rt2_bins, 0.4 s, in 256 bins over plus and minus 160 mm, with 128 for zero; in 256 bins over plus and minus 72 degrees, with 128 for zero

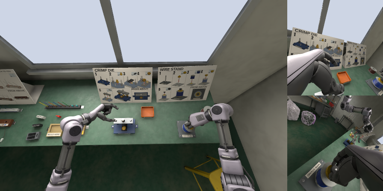R 397 -320 116, 0 0 -100, -21 98 0, 21, tips 15 29 124, 22 64 125, 5 66 125, -11 40 63, -27 37 56. L 441 172 232, -7 -82 -57, -100 9 0, 37, tips 15 -11 125, 24 -81 126, 5 -44 74, -11 -40 66, -27 -38 59. Base. Head 0 62. Camera 224 0 872, 47 0 -88, 0 -100 0

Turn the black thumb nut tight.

0 128 129 127 128 128 86 237 128 124 128 128 130 129 128 129 128 128 129 125 128 129 126 128 128 128 128 128 128 158 128 128 128 128 128 128 128 128 128 128 128 128 128 128 128 128 128 128 128 128
